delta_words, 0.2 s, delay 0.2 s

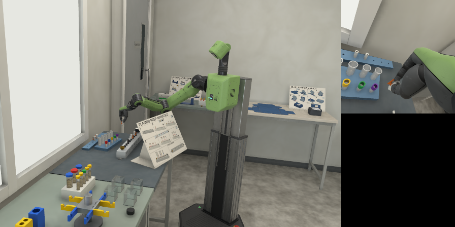R -316 631 2140, -11 99 9, -77 -14 62, 1, tips 16 34 123, 17 56 125, 6 45 62, -10 43 56. Base. Camera 803, 1 25 97, 100 -6 0

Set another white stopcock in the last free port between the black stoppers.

R right 16 down 3 near 26 tipaway 2 ccw 15 tipleft 4 close 1t502511496i501490496m500500500r500500500 B500500500
